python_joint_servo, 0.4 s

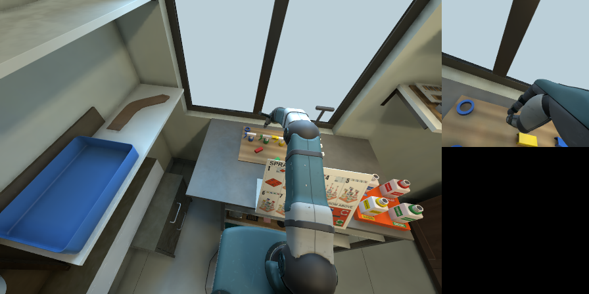R joints -1 69 57 17 25, 820 44 98, 4 26 -97, 95 -32 -5, 0, tips 14 38 123, 19 51 126, 7 44 69. Torso joints 671. Base. Camera 14 187 855, 60 11 -79, 19 -98 0
arm.servo_j([-0.021, 1.209, 0.992, 0.295, 0.442])
arm.gripper.move(0.000)
arm.move_thumb(0.014, 0.038, 0.123)
arm.move_index(0.019, 0.051, 0.126)
arm.move_middle(0.007, 0.044, 0.069)
torso.move(0.671)
base.move(0.000, 0.000, 0.000)

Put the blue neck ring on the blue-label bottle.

arm.servo_j([-0.080, 1.233, 1.007, 0.159, 0.623])
arm.gripper.move(0.039)
arm.move_thumb(0.015, 0.011, 0.124)
arm.move_index(0.016, 0.086, 0.127)
arm.move_middle(0.006, 0.044, 0.074)
